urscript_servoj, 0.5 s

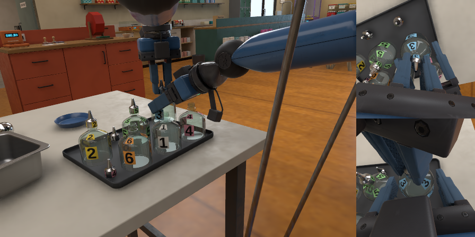R joints -33 3 75 3 -20 -3, 536 85 85, 70 48 -53, 56 -83 0, 72. L joints -15 20 78 0 -98 -168, 541 89 123, 0 0 -100, -6 -100 0, 21. Torso joints 802. Base. Camera -109 255 282, 90 -28 -34, -32 -95 -5
servoj([-0.5752, 0.0457, 1.3148, 0.0505, -0.3452, -0.0556]) # right
rq_move(59) # right
servoj([-0.2681, 0.3514, 1.3622, 0.0005, -1.7180, -2.9299]) # left
rq_move(198) # left
set_torso([0.802])
set_base([0.000, 0.000, 0.0000])

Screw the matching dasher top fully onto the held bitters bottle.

servoj([-0.5747, -0.0255, 1.4376, 0.0455, -0.3970, -0.0509]) # right
servoj([-0.2657, 0.3464, 1.2861, 0.0045, -1.6301, -2.9315]) # left
rq_move(168) # left
set_base([0.000, 0.000, -0.0003])
